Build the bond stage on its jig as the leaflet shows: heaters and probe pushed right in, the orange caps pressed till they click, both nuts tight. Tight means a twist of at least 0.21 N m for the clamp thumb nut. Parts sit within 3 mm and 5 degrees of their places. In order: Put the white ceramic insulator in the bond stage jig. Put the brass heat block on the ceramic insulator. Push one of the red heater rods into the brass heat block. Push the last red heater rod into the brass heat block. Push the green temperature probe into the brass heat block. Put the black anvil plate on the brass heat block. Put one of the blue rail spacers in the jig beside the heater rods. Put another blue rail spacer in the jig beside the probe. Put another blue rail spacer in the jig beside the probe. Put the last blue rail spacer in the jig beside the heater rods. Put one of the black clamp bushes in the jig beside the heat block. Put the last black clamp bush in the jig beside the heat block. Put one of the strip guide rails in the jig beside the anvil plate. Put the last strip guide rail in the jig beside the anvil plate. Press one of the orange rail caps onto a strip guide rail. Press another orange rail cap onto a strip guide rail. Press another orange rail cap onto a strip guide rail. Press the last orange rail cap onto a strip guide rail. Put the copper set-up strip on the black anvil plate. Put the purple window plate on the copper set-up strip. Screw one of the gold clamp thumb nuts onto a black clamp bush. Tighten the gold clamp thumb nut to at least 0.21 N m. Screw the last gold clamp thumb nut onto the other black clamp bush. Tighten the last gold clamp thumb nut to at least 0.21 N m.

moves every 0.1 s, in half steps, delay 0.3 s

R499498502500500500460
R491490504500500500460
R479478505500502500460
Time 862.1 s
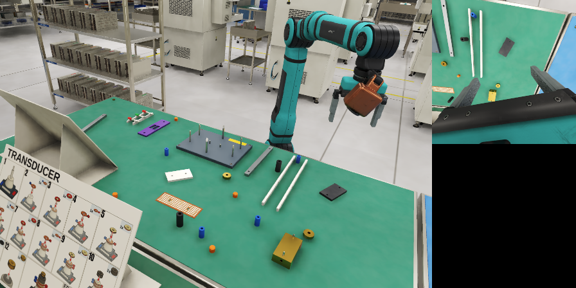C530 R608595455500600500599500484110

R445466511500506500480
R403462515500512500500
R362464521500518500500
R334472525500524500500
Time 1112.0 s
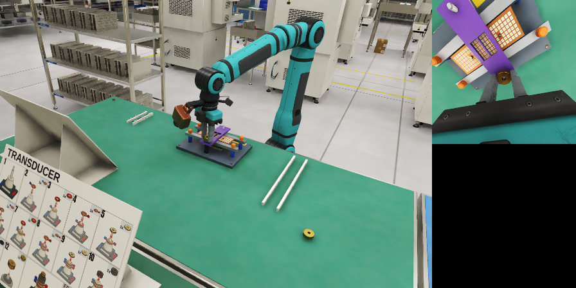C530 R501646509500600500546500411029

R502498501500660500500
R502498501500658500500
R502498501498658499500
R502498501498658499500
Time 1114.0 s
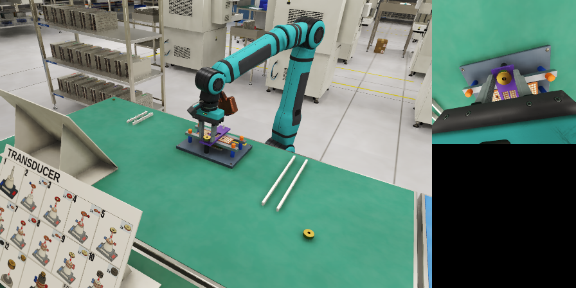C530 R501646509500600500407500536039

R504496502501342503500
R504496502501342503500
R502498501502342501500
R502498501500342500500
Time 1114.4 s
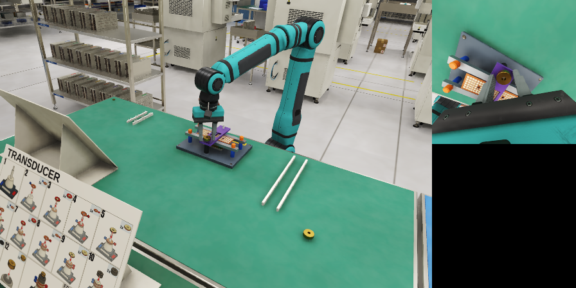C530 R501646509501600500409500458039

R501498503500342500500
R501498503500342500500
R501498503500342500500
R502498501500342500500
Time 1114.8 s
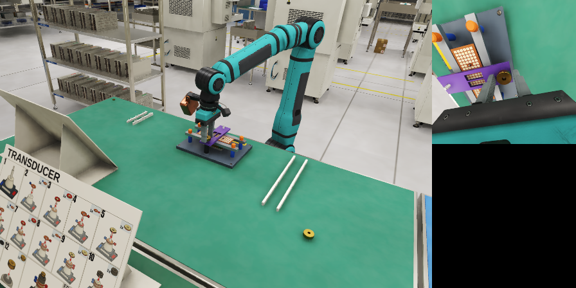C530 R501646509500600500469500405039

R502498501500342500500
R502496501500342500500
R502496501500342500500
R502498501500342500500
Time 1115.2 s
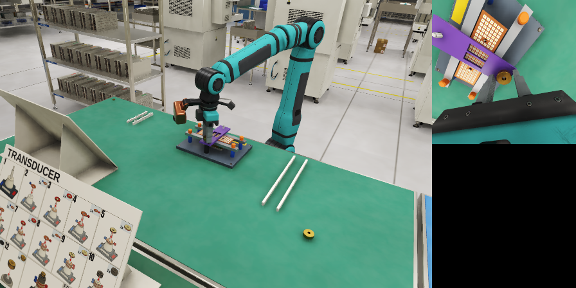C530 R501646509500600500549500413039

R501498503500340500500
R501498503500340500500
R501498503500342500500
R502498501500342500500
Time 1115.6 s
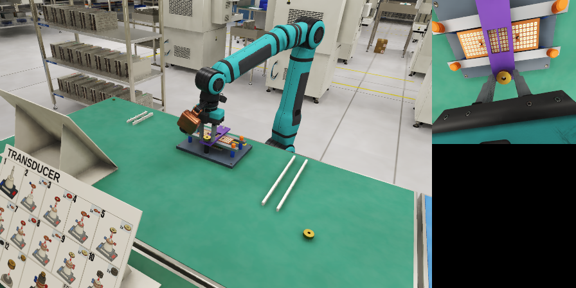C530 R501646509500600501597500477039

R502498501501342498500
R502498501501342498500
R502498501501342498500
R501498503500342500500
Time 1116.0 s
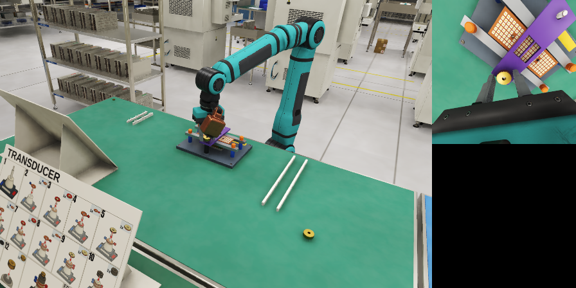C530 R501646509499600500583500556039

R501498503500342500500
R501498503502350501500
R502498501502388501500
R502498501502432501500
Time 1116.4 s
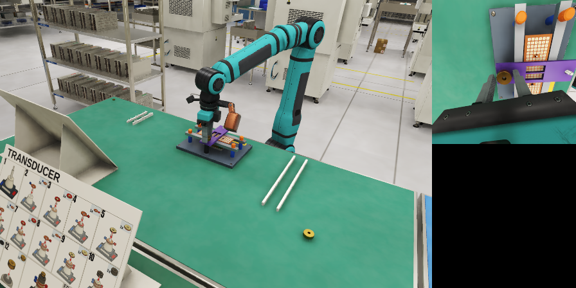C530 R501646509500600500514500599039

hold
hold
hold
hold
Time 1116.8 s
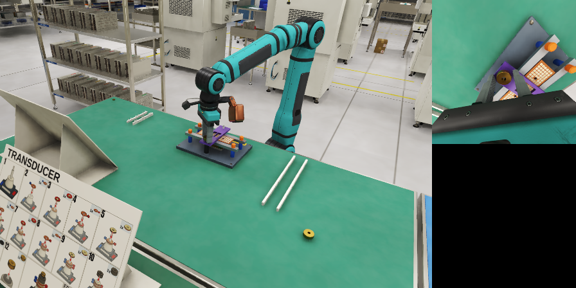C530 R501646509500600500458500591039

hold
R502496501500546500461
R502496501498592499500
R502498501498632499500
